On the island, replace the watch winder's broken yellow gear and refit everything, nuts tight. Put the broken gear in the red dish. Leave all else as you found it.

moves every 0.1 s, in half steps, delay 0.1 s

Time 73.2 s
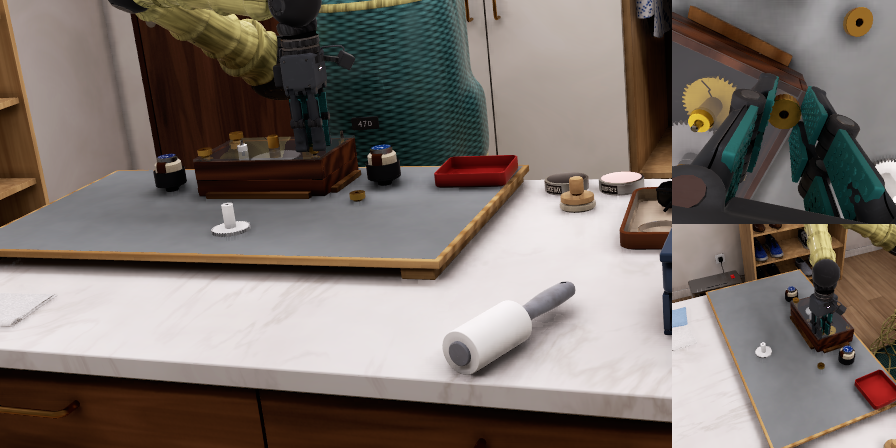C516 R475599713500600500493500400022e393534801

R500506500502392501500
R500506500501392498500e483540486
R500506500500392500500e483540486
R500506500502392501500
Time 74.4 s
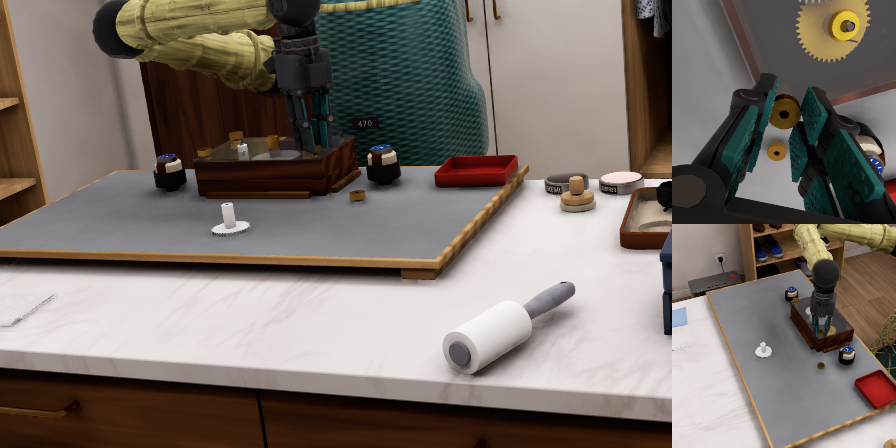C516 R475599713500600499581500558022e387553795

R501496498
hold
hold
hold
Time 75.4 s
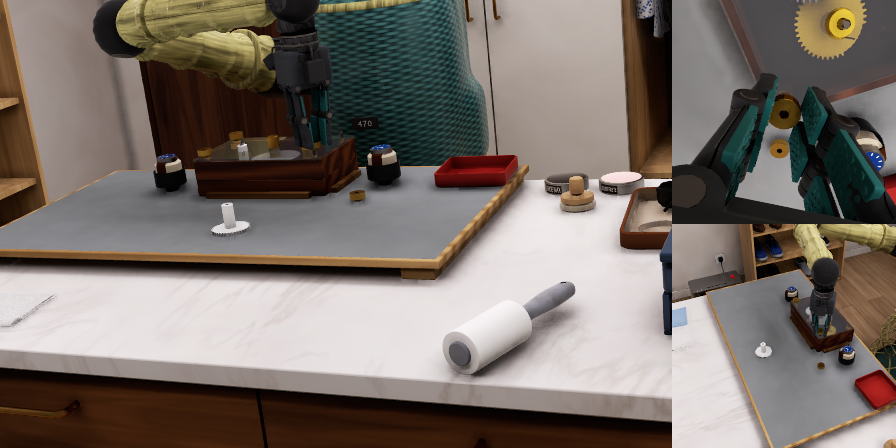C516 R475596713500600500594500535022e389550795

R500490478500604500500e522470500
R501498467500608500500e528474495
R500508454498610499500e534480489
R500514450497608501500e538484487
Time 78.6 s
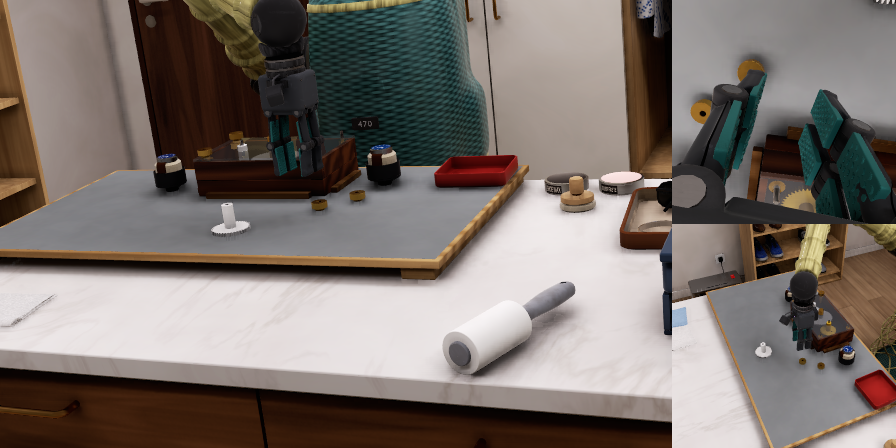C516 R465602698500600500428500569039e414514805

R436472563501610498500
R433476563501608498500
R433478563500608500500e510436572
R435482565500610500500e515440571
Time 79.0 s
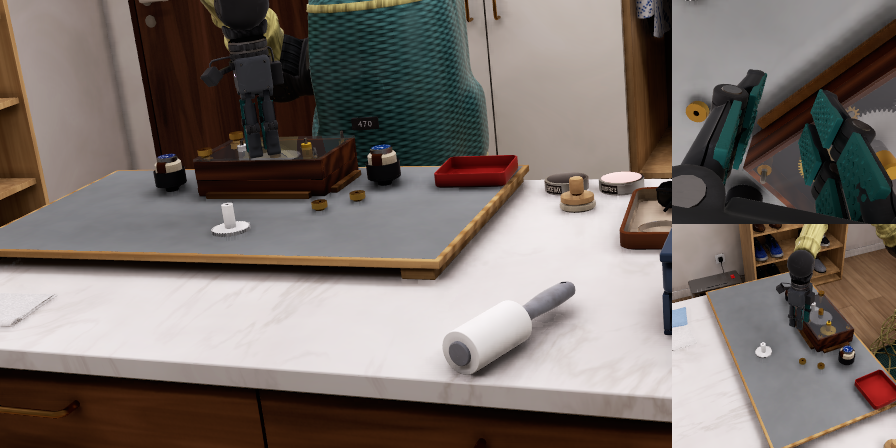C516 R450596712500600500503500600039e414499822

R433486563500610500500e525442570
R433486563500608500500e534446564
R435488565500608500500e541450561
R437492561500604500500e555456551
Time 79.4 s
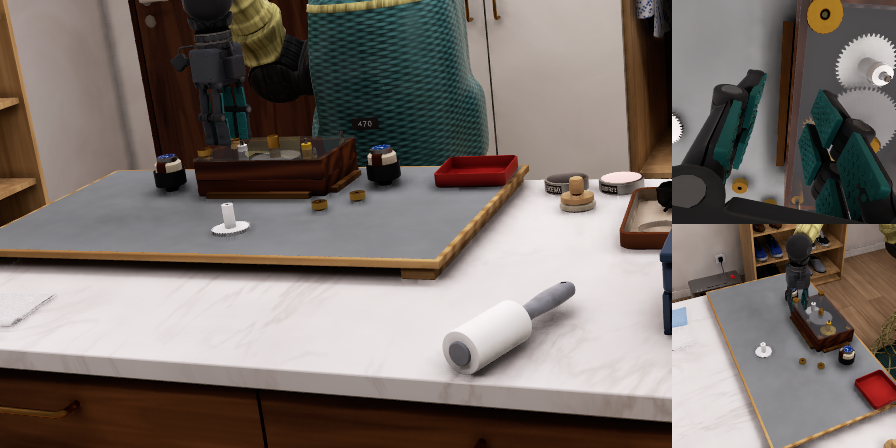C516 R435594726500600499577500564039e420487837

R451498547502590501500e591462530
R470502530502570501500e613472508
R488502514502538501500e579488498
Re531498497
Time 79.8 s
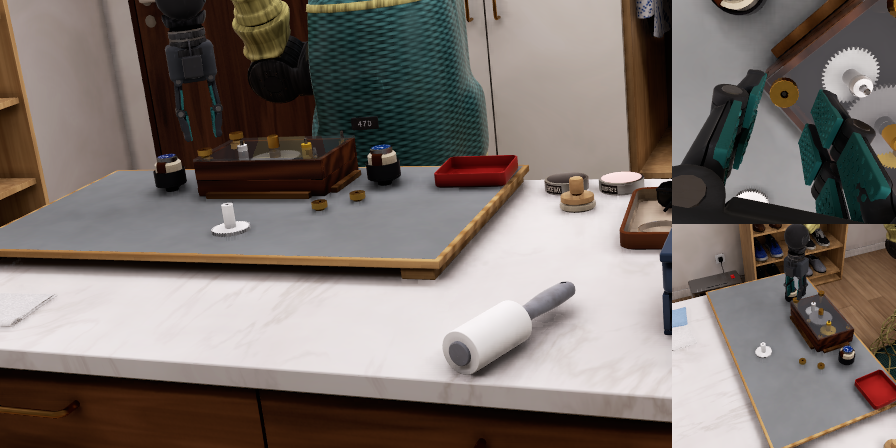C516 R426593735500600500600500507039e438481841

hold
hold
R503498499
hold
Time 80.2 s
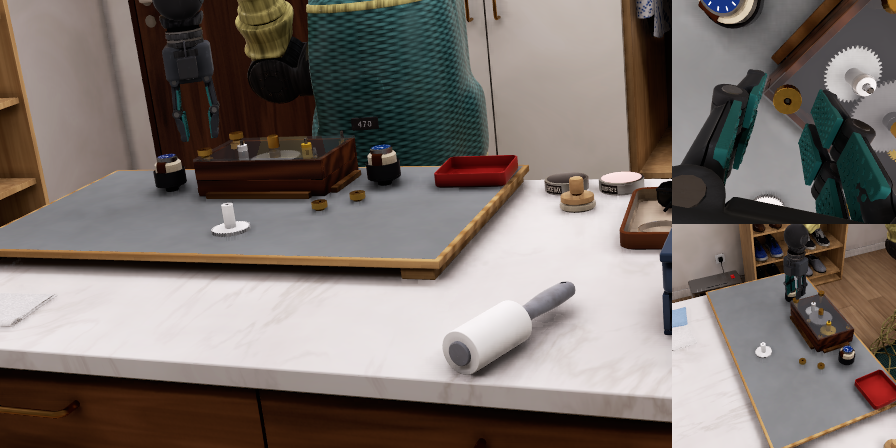C516 R426593735500600500600500506039e439481841

R500500500
hold
R503498499
hold
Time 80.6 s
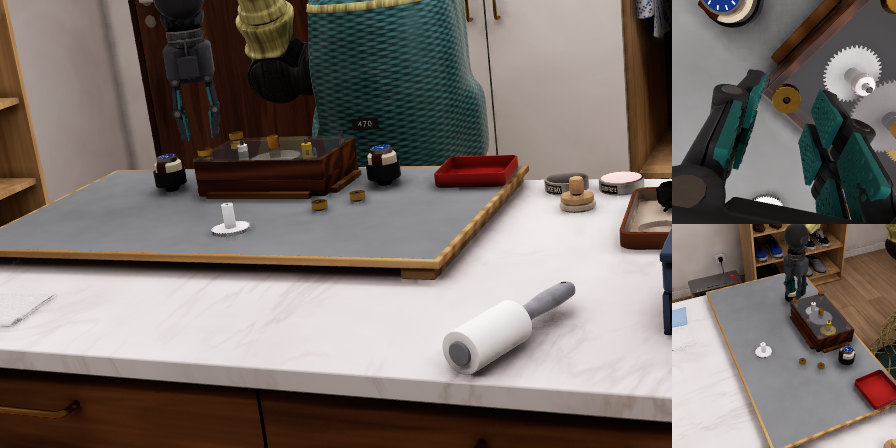C516 R426593735500600500600500506039e439481841

hold
hold
R503512499e509502494
R504524498e522504486
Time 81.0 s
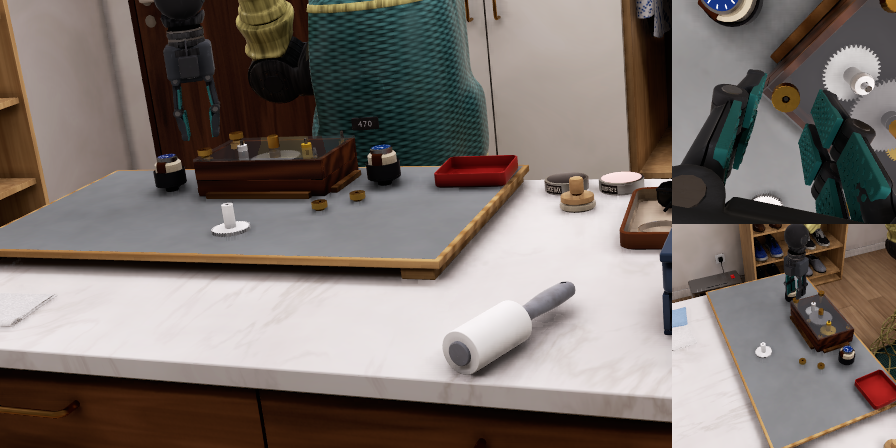C516 R426594735500600500600500506039e440481841

R504532498e532506481
R501532498e535506480
R499522502e532506485
R500508500e524502492
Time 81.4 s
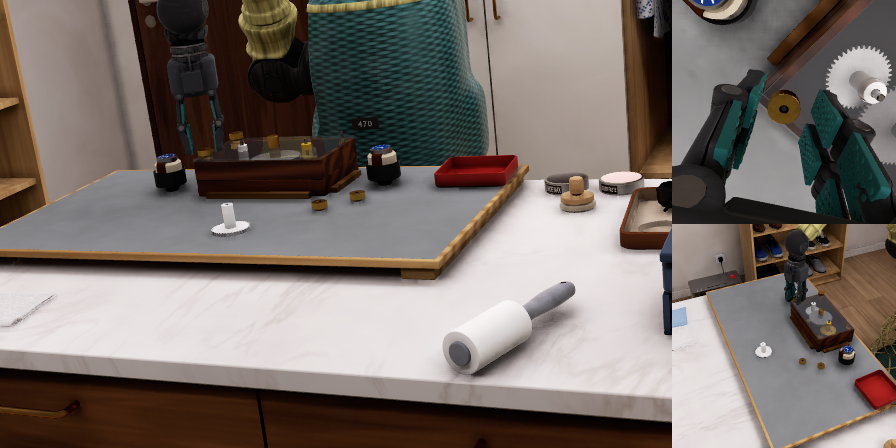C516 R426601735500600500600500506039e447483837

Re516500498
hold
R500500500
R500500500500500500473
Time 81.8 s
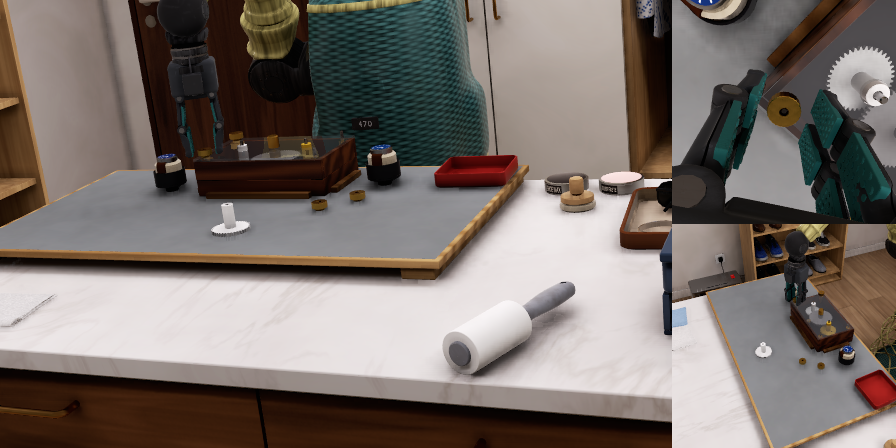C516 R426601735500600500600500506039e449483836

hold
hold
hold
hold
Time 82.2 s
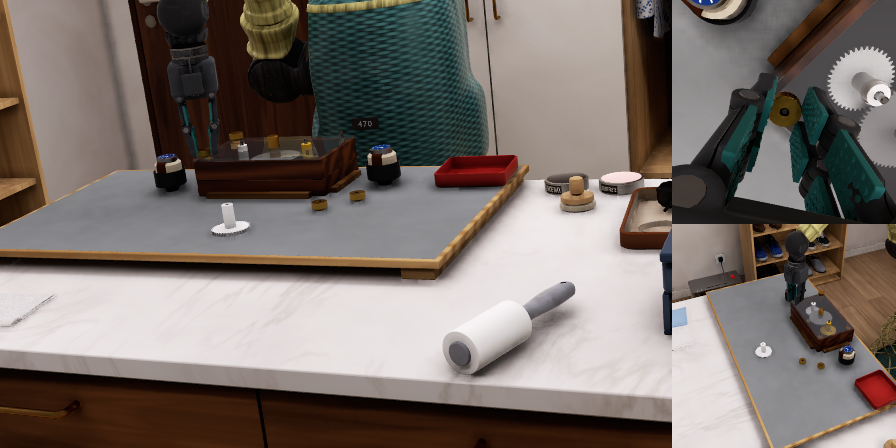C516 R426601735500600500600500506023e449483836

hold
R500500500500450500500
R500500500500402500500e409500516
R500500500500384500500
R498500499501382498500e385514517
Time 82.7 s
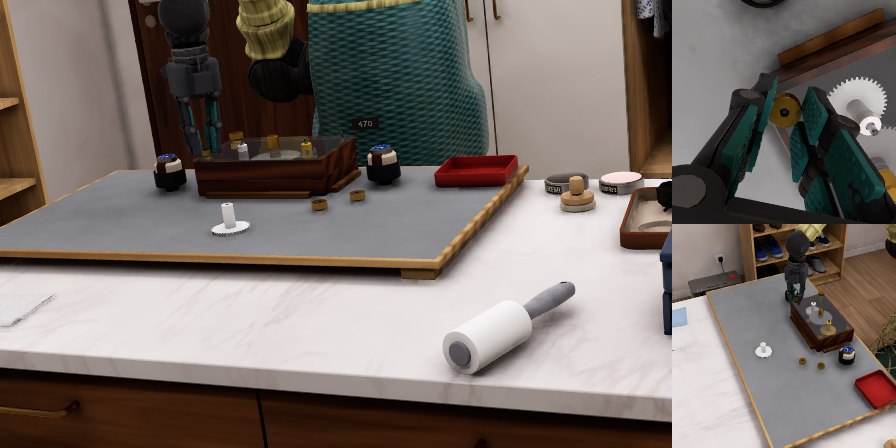C516 R426601735499600500579501561023e435483839

R498502499501384498500e381522512
R498502499501384498500
R498502499501382498500e392534507
R499502497500382500500e391542504
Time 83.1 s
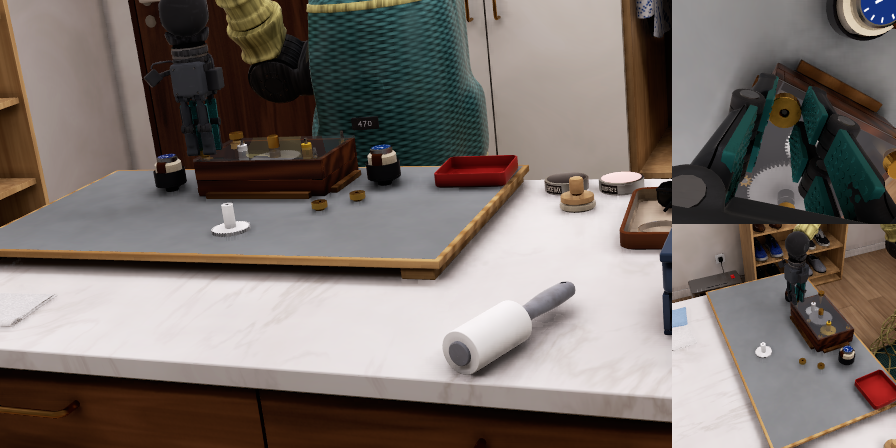C516 R426601735499600500502500600023e411488841

R499502497501382498500
R499502497501384498500e407548498
R499502497500384500500
R499504497500382500500e418554496
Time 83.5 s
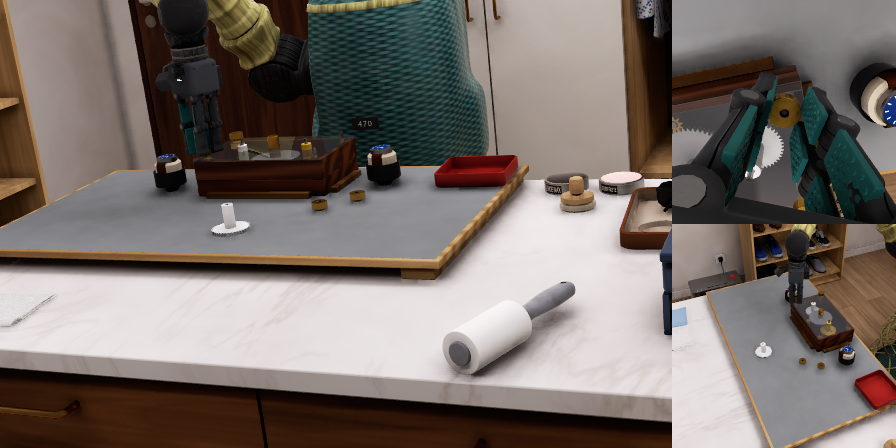C516 R426600735499600500424499564022e392498841

R499504497500382500500
R499504497501382498500e431558492
R501504496501384498500
R501504496501388498500e446554490
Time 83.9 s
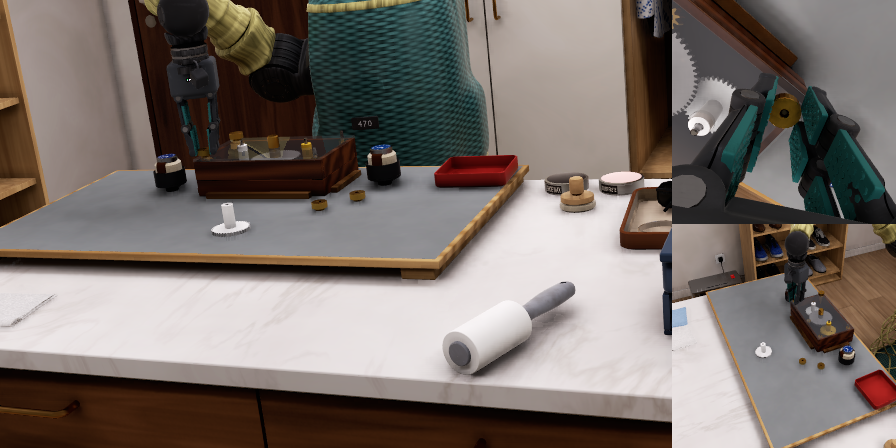C516 R426600735500600500402500480022e377509839

R501504496500390500500
R501504496498390499500e455552491
R502504497498390499500
R502504497500390500500e463548490
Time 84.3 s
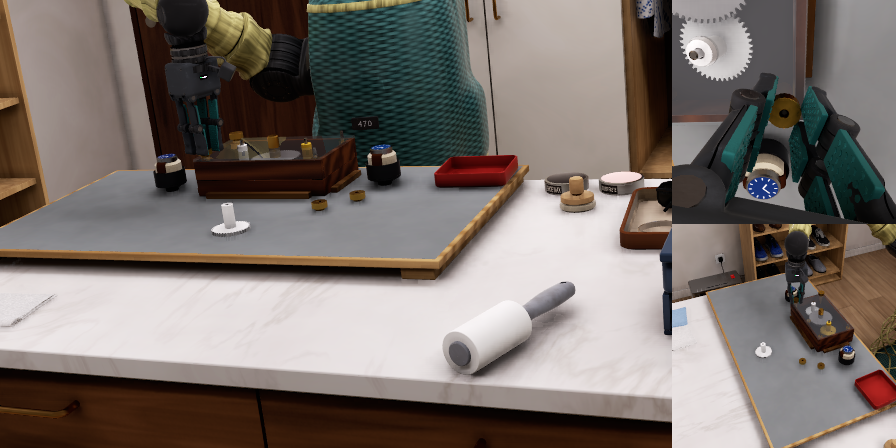C516 R426600735500600500449500414022e368519838

R502504497500392500500
R502504497501394498500e471544490
R502504497501394498500
R502504497500392500500e478540490
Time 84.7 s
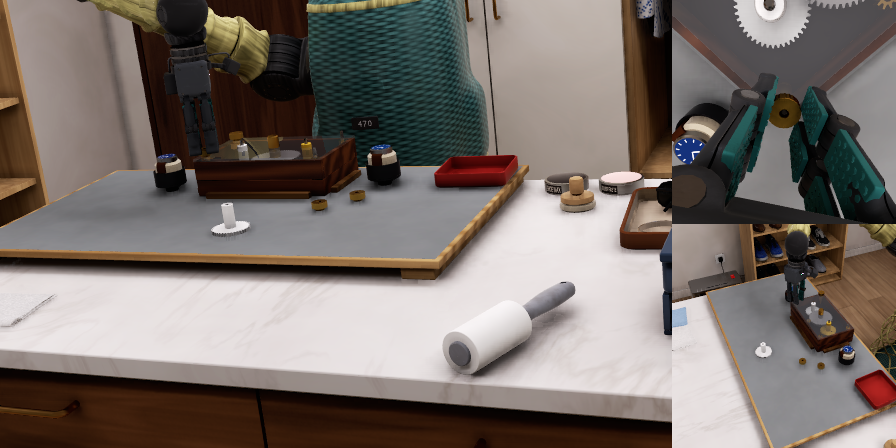C516 R426600735500600500528500404022e362528836

R502504497500392500500
R502504497500392500500e481540489
R502504497500392500500
R501506498500394500500e485534490
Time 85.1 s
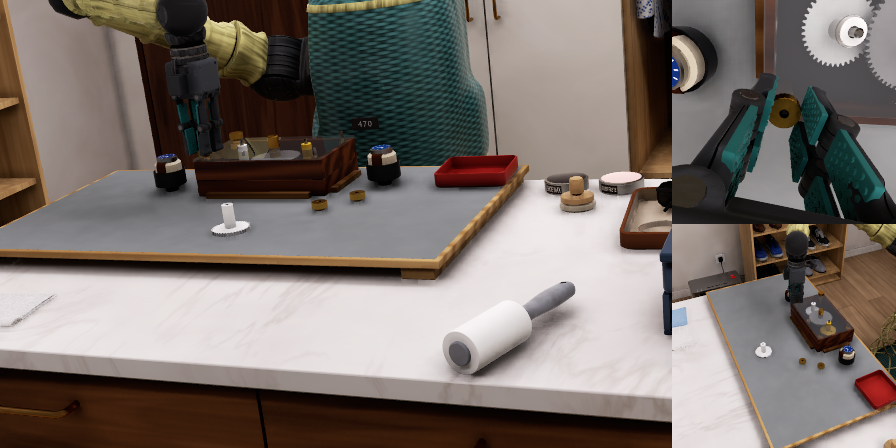C516 R426600735500600500589500455022e358536834

R501506498500398500500
R501506498500398500500e488532489
R501506498502398501500
R502506497502416501500e492526490
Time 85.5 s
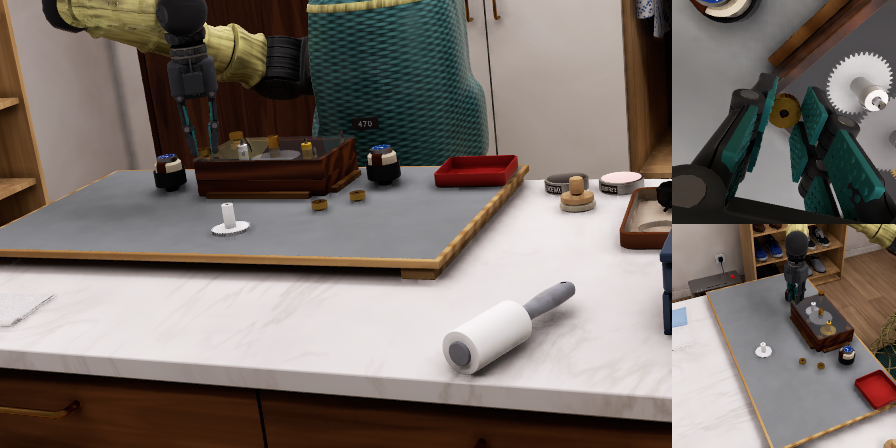C516 R426600735500600500595500531022e355542832

R501506498500456500500
hold
hold
R501506498500500500514
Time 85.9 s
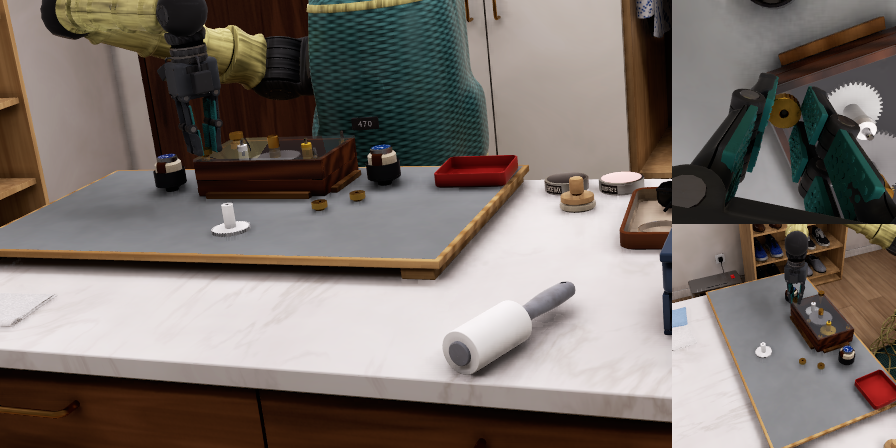C516 R426600735500600500588500548022e355544832

hold
hold
hold
R502498501500506500500
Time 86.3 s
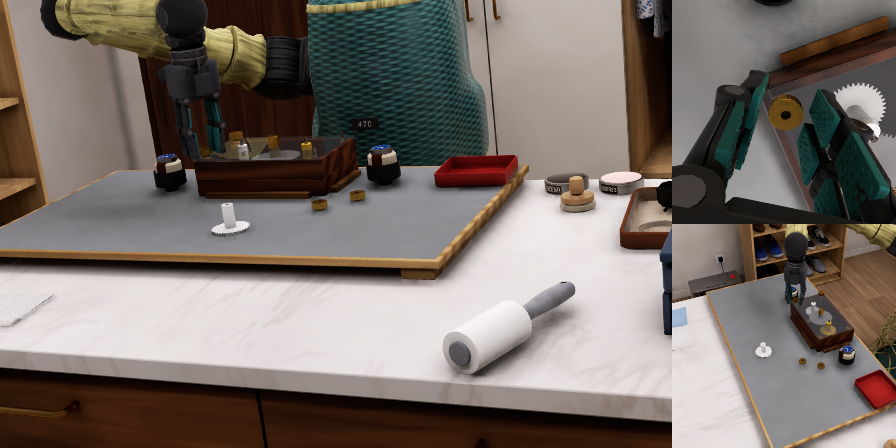C516 R426600735500600500587500548037e355544832

R503498499500540500500
R501500498500580500500e507480504
R500500500500598500500
R502498501500602500500e512472508
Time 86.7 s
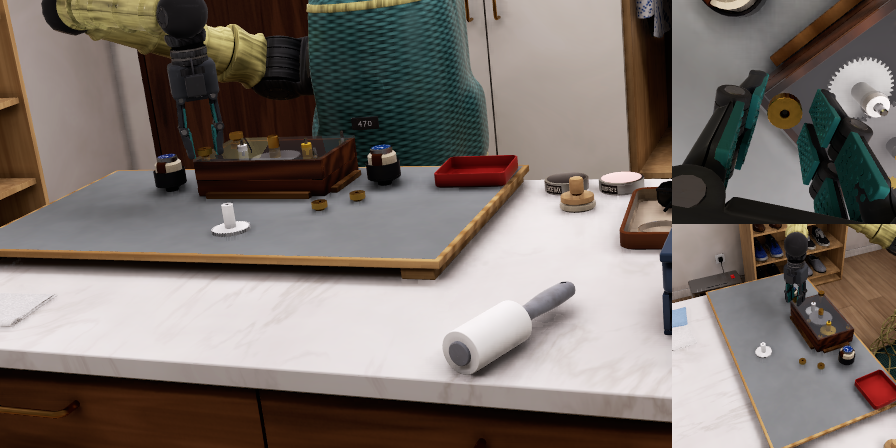C516 R426601735500600500600500500037e356540832

R502498501500602500500
R500498500500604500500e513470509
R500498500500606500500
R500500500499606502500e516466508
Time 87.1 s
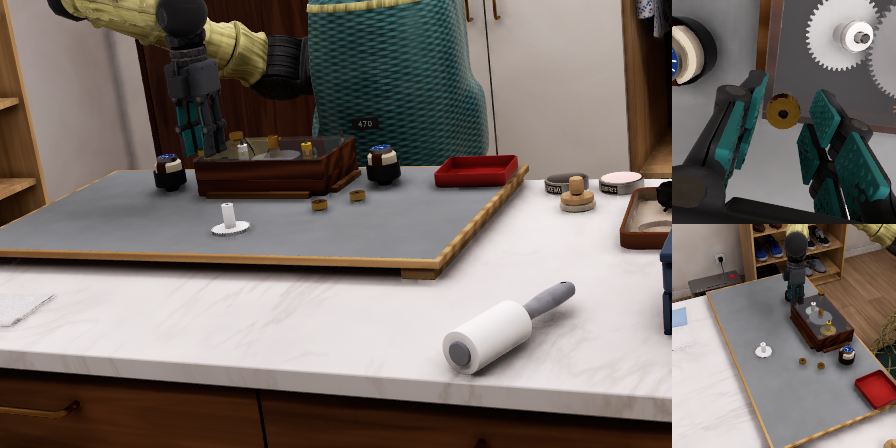C516 R426600735500600500570500428037e360533834

R503500499499606502500
R503500499498606499500e520466509
R502498501498606499500
R499498502500606500500e523464508
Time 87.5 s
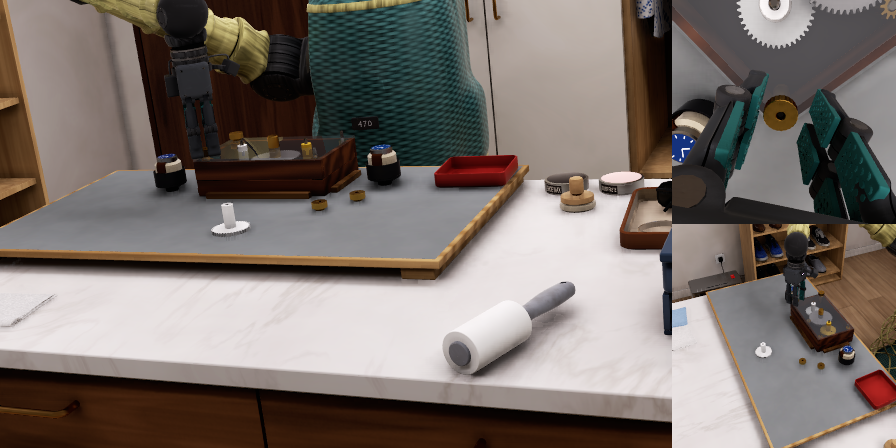C516 R426601735500600500496500400037e364525836

R502498501500608500500
R501498498500606500500e530460508
R500498500500606500500
R500498500500608500500e536456507
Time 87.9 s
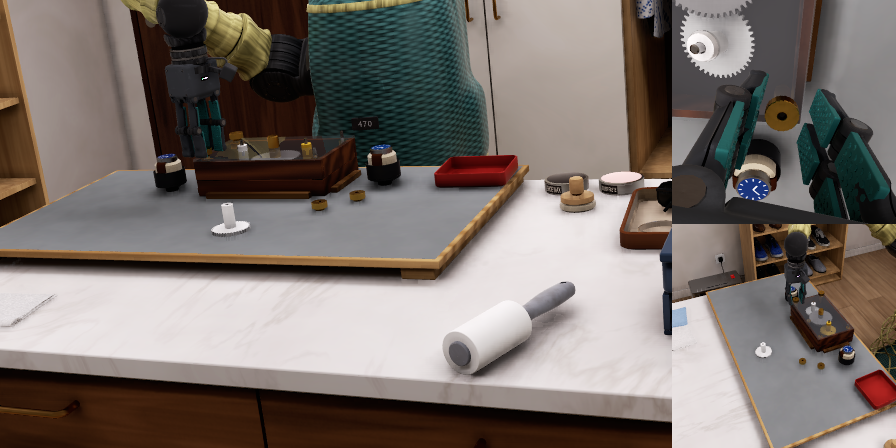C516 R426601735500600500424500435037e371516838

R502498501500608500500
R502500501498610499500e545454509
R502500501498612499500
R500498500500612500500e559452506
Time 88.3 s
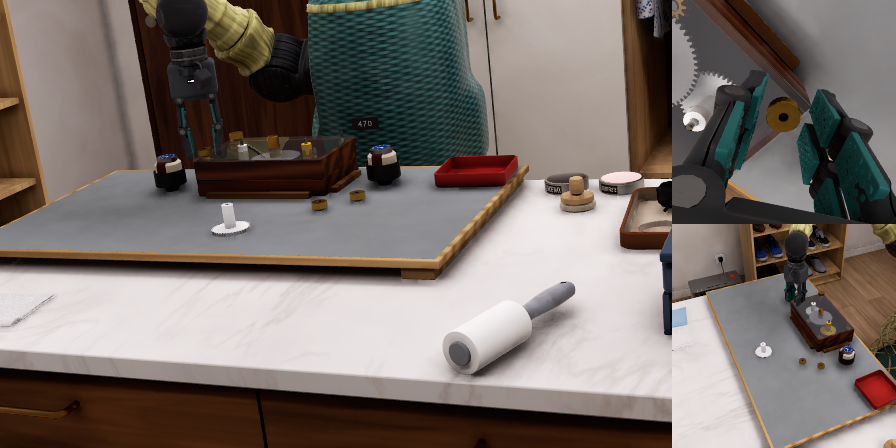C516 R426601735501600500401501513037e381506840

R501496498500614500500
R501498498500616500500e570450504
R502498501500618500500
R502498501500616500500e581454502
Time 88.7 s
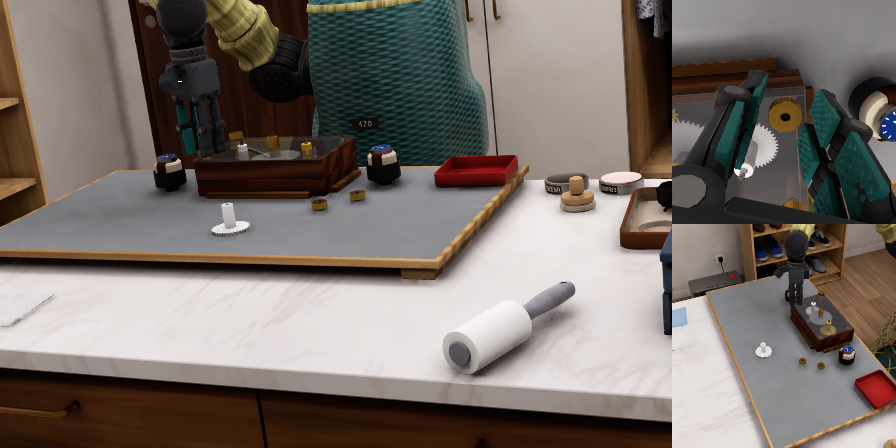C516 R426601735500600500448500585037e397495841

R502498501500616500500
R500498500500616500500e590462498
R500498500499616502500
R500498500499616502500e599470492
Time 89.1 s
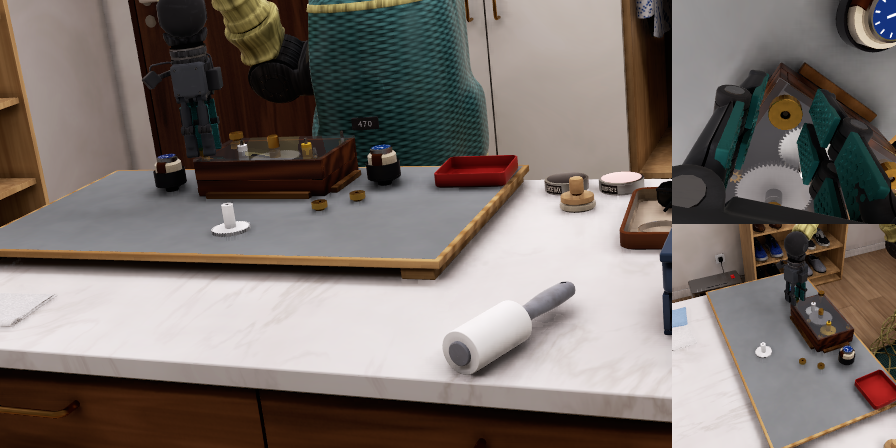C516 R426601735500600500534500594037e417486840

R502498501498616499500
R500500500498606499476
R500500500500562500500e558494493
hold
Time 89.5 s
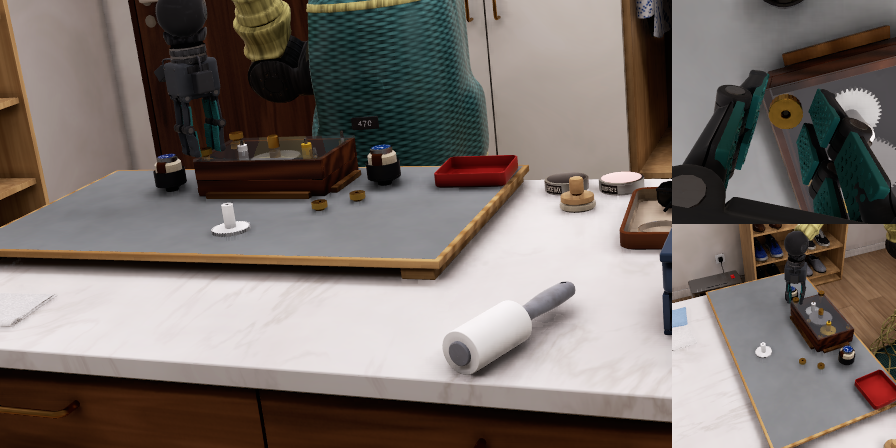C516 R426601735500600500587500548024e435483838

R499500502500502500500
R500500500499488502500
R500500500501444503500e448506506
R500500500502402501500
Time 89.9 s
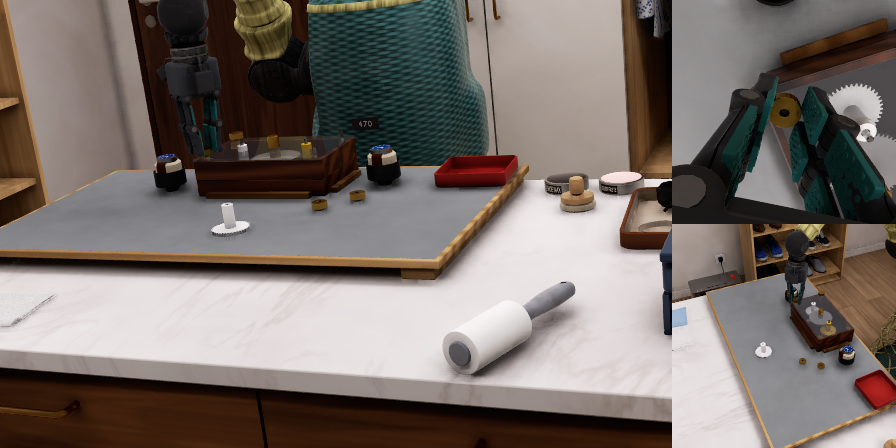C516 R426601735499600500578501562023e431483839

R498500499501384498500e393522512
R498500499501382498500
R498502499501382498500e392536507
R499502497500380500500e391544504
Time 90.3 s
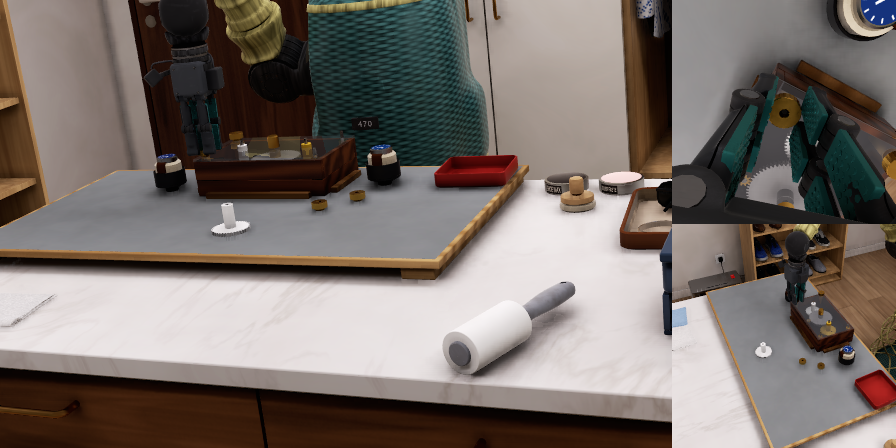C516 R426600735499600500502500600023e410489841

R499502497501380498500
R499502497501380498500e405552498
R499502497500380500500
R499502497500380500500e420556494
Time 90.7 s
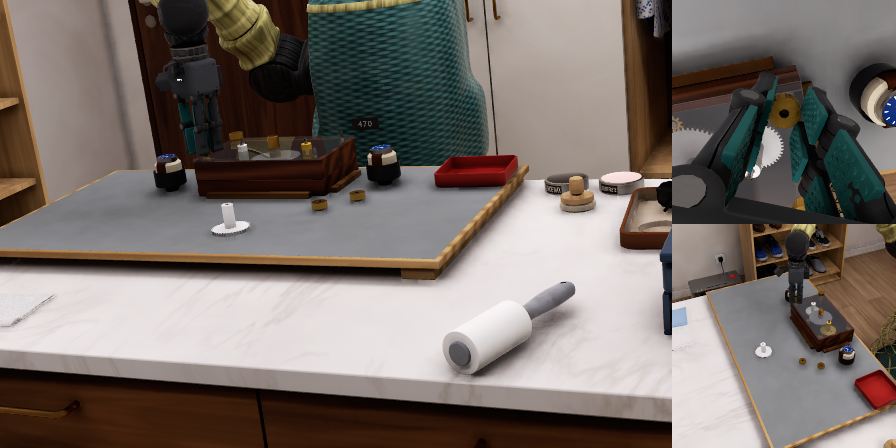C516 R426600735499600500423499563022e391499841

R499502497500384500500
R499504497501386498500e435556492
R501504496501386498500
R501504496501386498500e445554492
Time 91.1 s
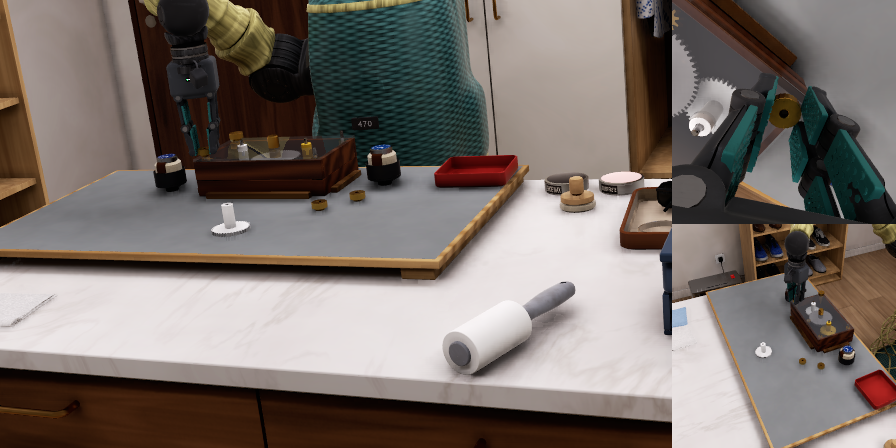C516 R426600735499600501402500482022e377510839

R501504496498388499500
R501504496498390499500e455552491
R502504497500390500500
R502504497500392500500e463548490
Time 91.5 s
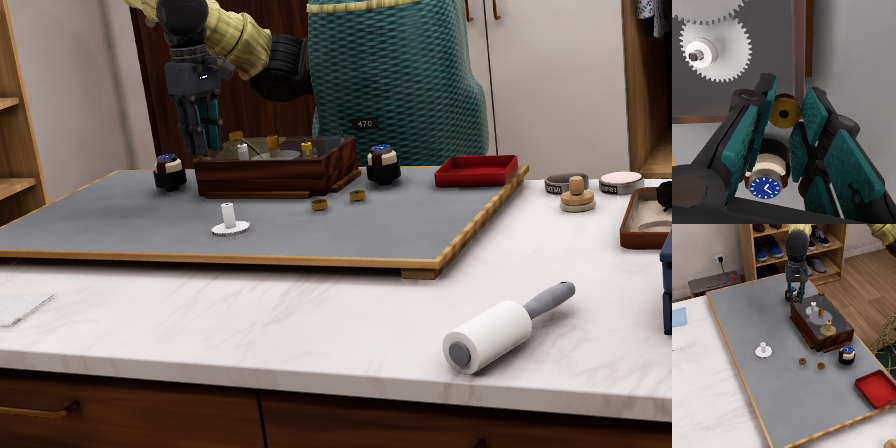C516 R426600735499600500447500415022e368520837

R502504497501392498500
R502504497501390498500
R502504497498392499500e471544493
R502504497498392499500
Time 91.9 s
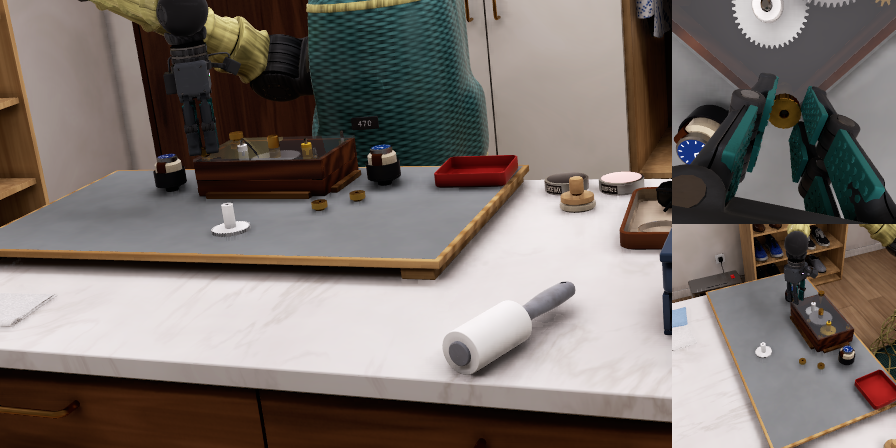C516 R426600735499600500525500403022e362528835

R501504498501390498500e477542492
R502504497500392500500
R502504497500392500500e481540489
R502504497500392500500
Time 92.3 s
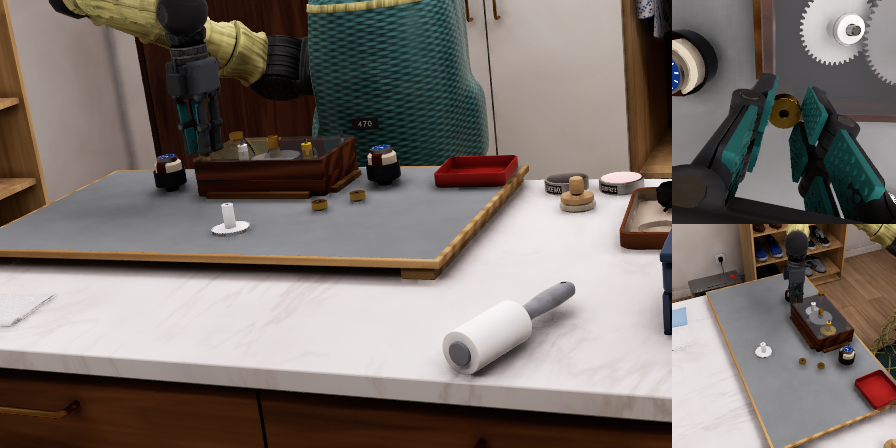C516 R426600735499600500588501452022e358536833

R501504498501394498500e484536492
R501504498501396498500
R501504498500396500500e487534491
R501504498500412500500
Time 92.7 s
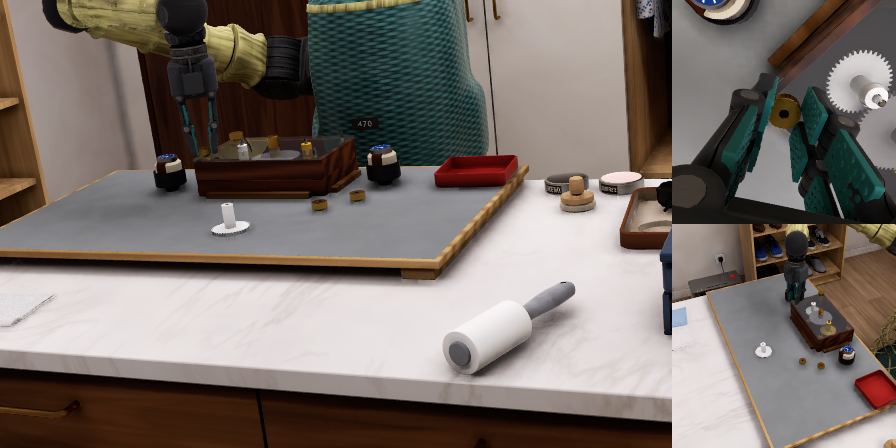C516 R426599735500600500596500529022e355543832

R501504498500452500500
hold
hold
R501504498500498500514
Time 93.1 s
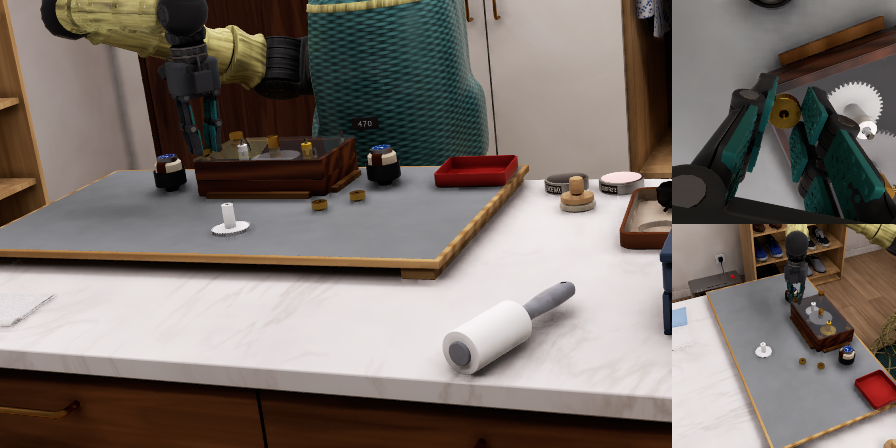C516 R426599735500600500588500548022e355544831

hold
hold
hold
R500498500498504499500
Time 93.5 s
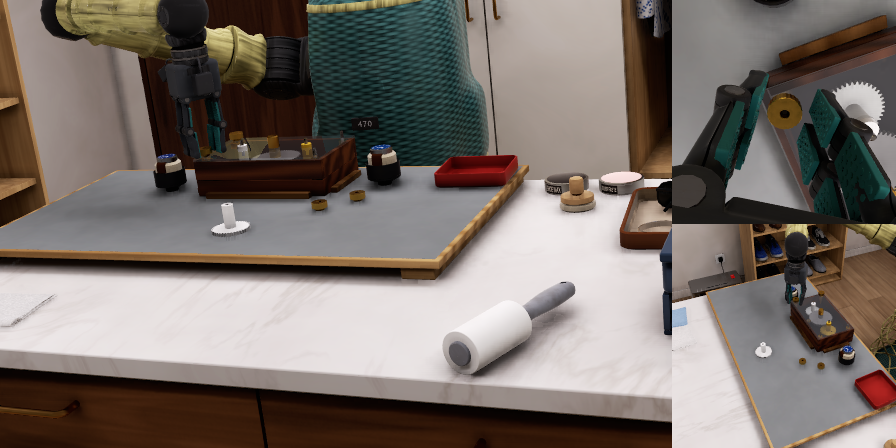C516 R426600735500600500588500548037e355545831

R500500500498536499500
R500500500500576500500e507482504
R503498499500596500500
R501498498500602500500e510474507
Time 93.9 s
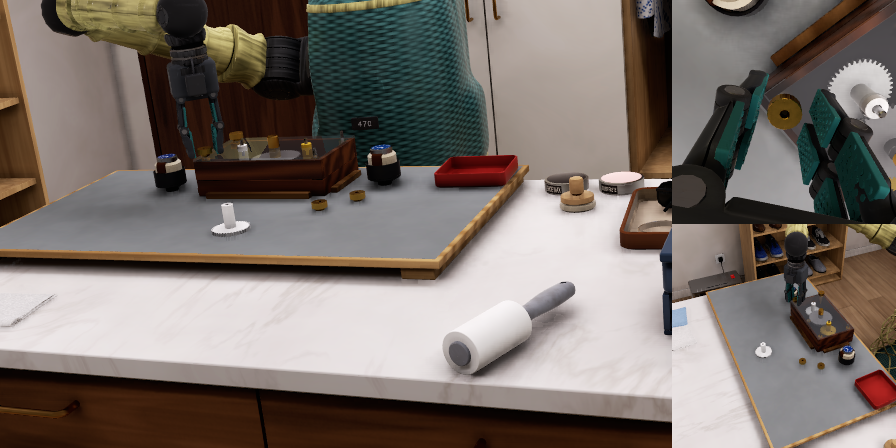C516 R426600735500600500600500502037e356541832

R500498500500602500500
R502500501500602500500
R502498501500606500500e515468510
R502498501498606499500
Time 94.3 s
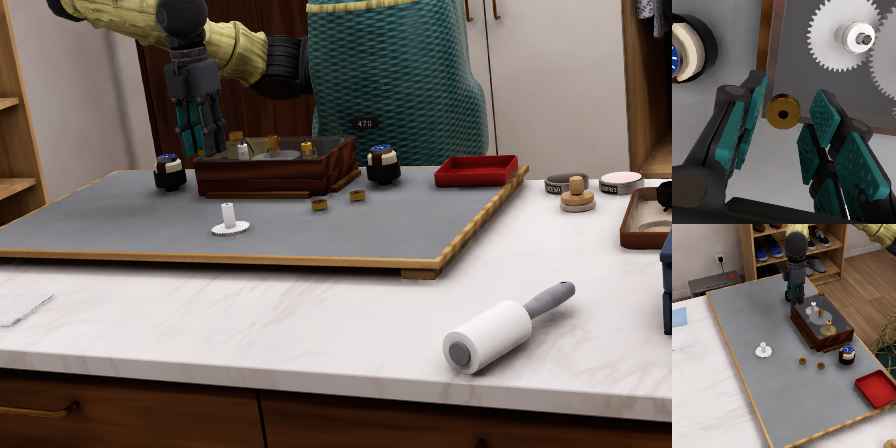C516 R426600735500600500571500430037e359534834

R500500500500606500500e516468508
R500498500500608500500
R501498498500606500500e522464507
R502498501500606500500
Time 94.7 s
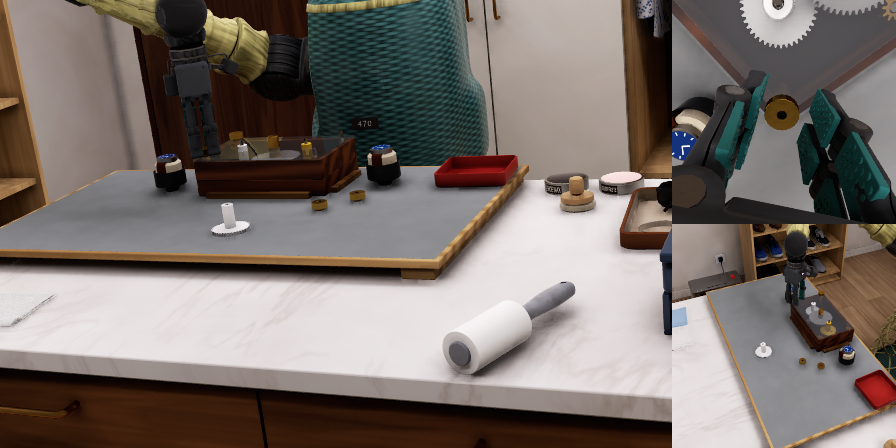C516 R426600735500600500498500400037e363526836

R500500500500606500500e526462508
R500500500499606502500
R500498500500606500500e530460508
R502496501500608500500
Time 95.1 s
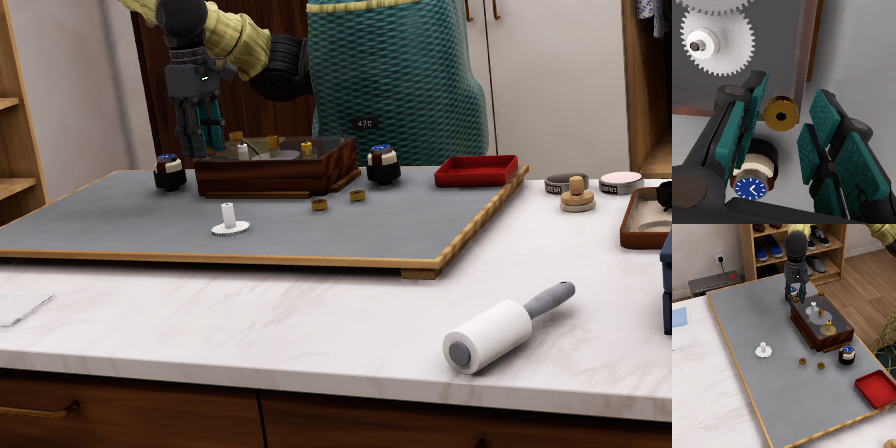C516 R426600735500600500426500433037e370517838

R500498500500610500500e539456510
R502500501500610500500
R502500501500610500500e548454508
R500498500499612502500
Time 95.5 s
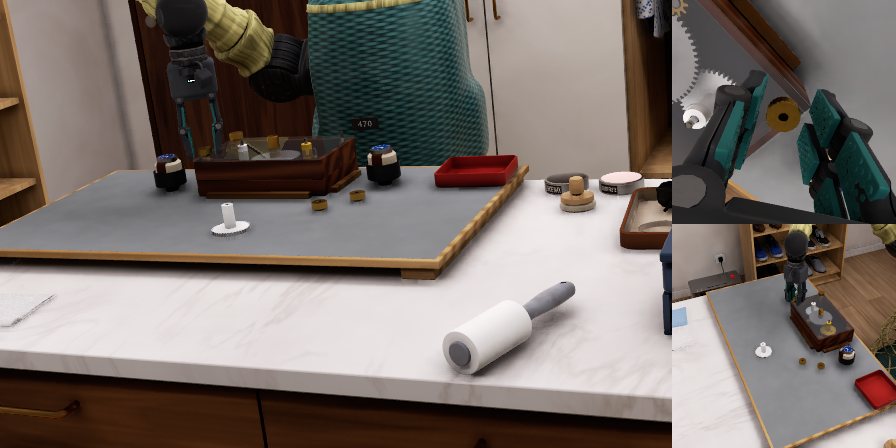C516 R426600735500600500401500511037e380507840

R500498500499614502500e560450507
R503498499498616499500
R502498501498616499500e573452503
R500498500500616500500
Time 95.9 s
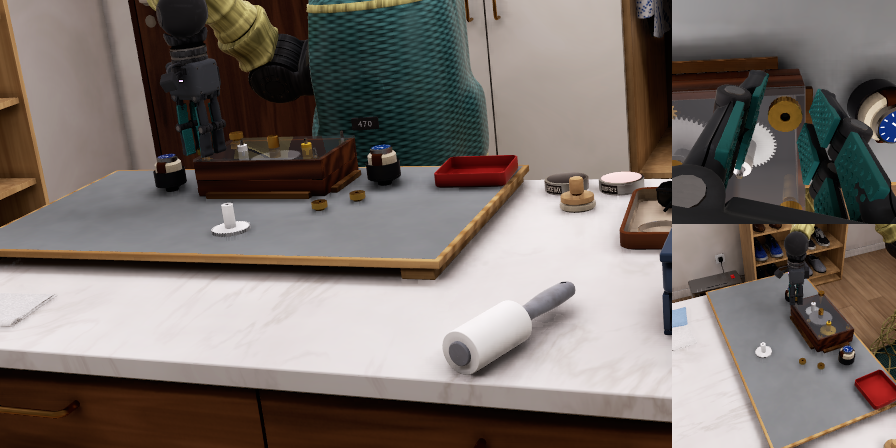C516 R426600735500600500446500584037e394496841

R503498499500616500500e585456499
R500498500500618500500
R500498500498618499500e596462497
R502498501497616501500e598468494
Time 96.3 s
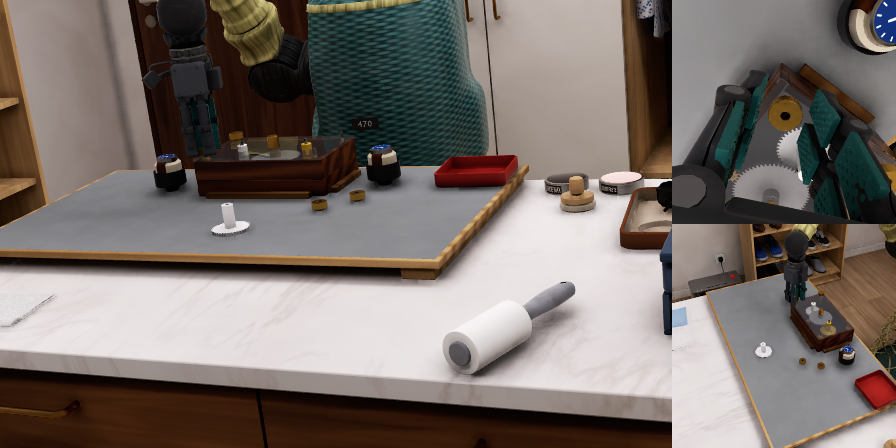C516 R426600735501600500532500595037e415487841

R502498501500616500500
R500498500500608500476e597482488
R501498498500566500500
R500500500500522500500
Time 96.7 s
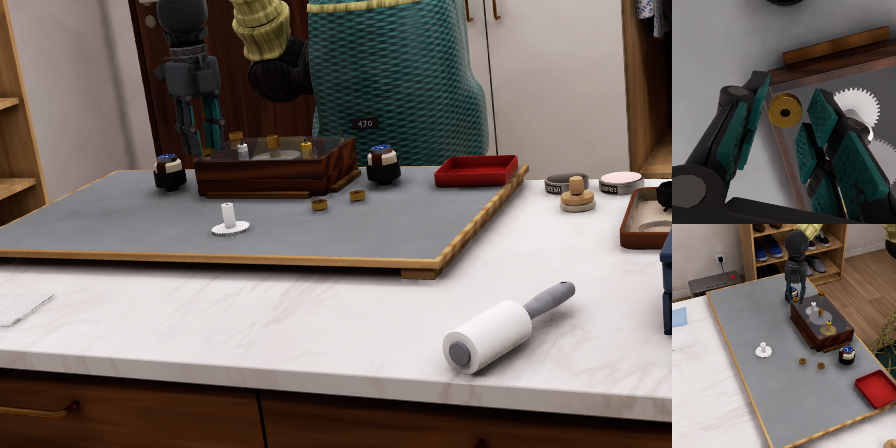C516 R426600735500600500587500549023e433483839

hold
R500500500499490502500
R500502500499448502500
R500502500500404500500e411516510
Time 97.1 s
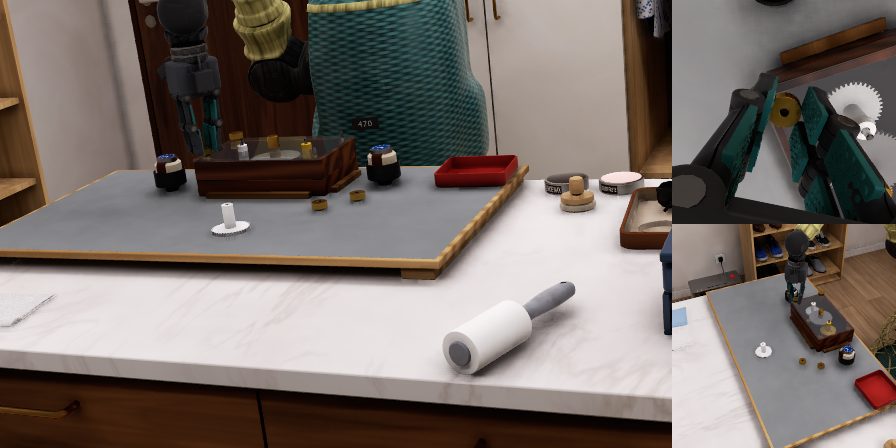C516 R426600735500600500579500561023e430483839

R498502499502386501500e391524511
R498502499500382500500
R498502499501380498500e393538505
R499502497501380498500
